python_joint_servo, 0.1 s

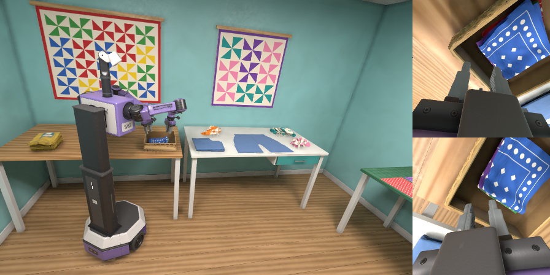R joints 116 56 48 109 85 72 35, 473 -243 177, -1 14 -99, 21 97 14, 26. L joints 99 3 72 103 63 81 -24, 375 -95 177, 13 -6 -99, 97 -19 14, 37. Torso joints 837. Base. Camera -998 -1148 881, 86 31 -39, 38 -92 9
right.servo_j([2.024, 0.981, 0.831, 1.906, 1.475, 1.253, 0.615])
right.gripper.move(0.026)
left.servo_j([1.734, 0.060, 1.254, 1.801, 1.108, 1.421, -0.425])
left.gripper.move(0.037)
torso.move(0.837)
base.move(0.000, 0.000, 0.000)

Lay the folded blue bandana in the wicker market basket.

right.servo_j([2.047, 0.995, 0.823, 1.927, 1.462, 1.270, 0.617])
right.gripper.move(0.058)
left.servo_j([1.739, 0.060, 1.263, 1.811, 1.117, 1.429, -0.423])
left.gripper.move(0.058)
